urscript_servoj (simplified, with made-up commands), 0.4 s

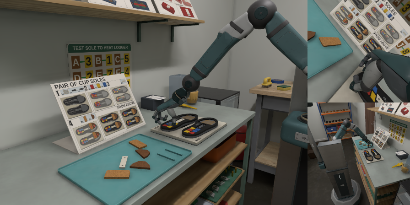R joints 75 35 108 0 0, 224 -560 52, 0 0 -100, 26 -97 0, 19, tips 17 23 107, 17 71 107, 6 43 74. Torso joints 630. Base. Camera 1006 53 422, -73 -64 -25, -66 75 0
servoj([1.3111, 0.6125, 1.8789, 0.0064, -0.0067])
rq_move(204)
set_thumb([0.017, 0.023, 0.107])
set_index([0.017, 0.071, 0.107])
set_middle([0.006, 0.043, 0.074])
set_torso([0.630])
set_base([0.000, 0.000, 0.0000])

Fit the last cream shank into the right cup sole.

servoj([1.1006, 0.6822, 1.7537, 0.0622, 0.0043])
